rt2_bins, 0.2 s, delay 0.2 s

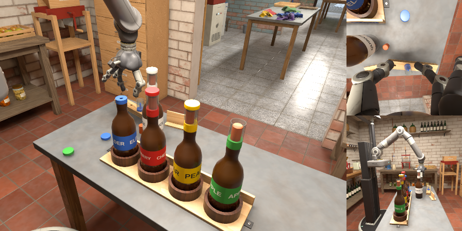R 618 27 168, -1 6 -100, -1 100 6, 53, tips 0 -39 175, 30 125 157, 0 37 178, -30 124 157. Camera -15 -685 612, 68 51 -52, 61 -79 3

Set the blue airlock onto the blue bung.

0 153 136 113 128 128 128 167 128 128 128 128 128 128 128 128 128 128 128 128
